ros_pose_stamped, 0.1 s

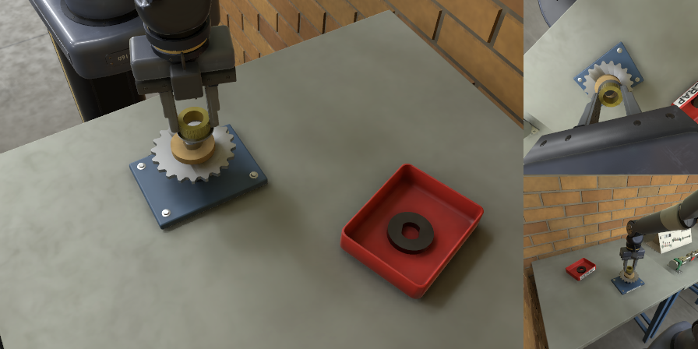R 474 -45 995, -1 1 -100, 39 92 1, 38. Camera 945 -237 1522, -52 32 -79, 54 84 -2
pose: {position: {x: 0.4744, y: -0.0450, z: 0.9953}, orientation: {x: -0.198, y: -0.980, z: -0.005, w: 0.007}}
gripper: {position: 0.0381}

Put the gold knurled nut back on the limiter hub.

pose: {position: {x: 0.4742, y: -0.0515, z: 0.9885}, orientation: {x: -0.172, y: -0.985, z: 0.000, w: 0.003}}
gripper: {position: 0.0001}
